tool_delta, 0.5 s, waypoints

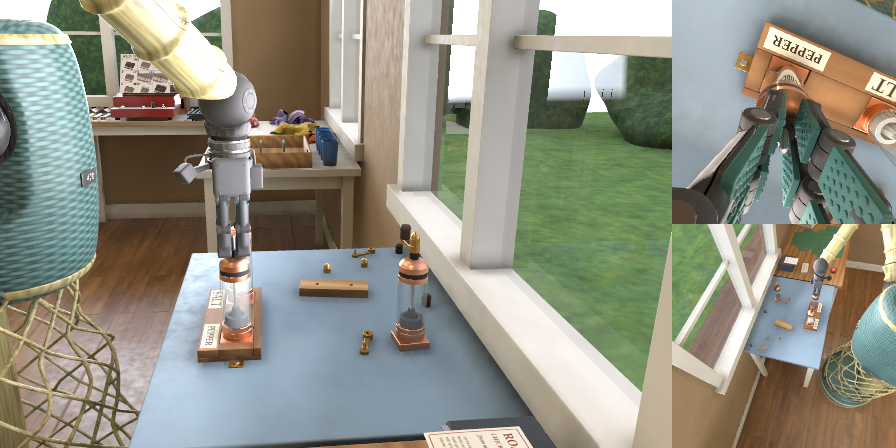R -162 326 925, 0 100 0, -20 0 98, 10. Base. Camera 1310, 0 30 95, 100 -1 0

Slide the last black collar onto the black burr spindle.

R500500501500500500522 B500500500
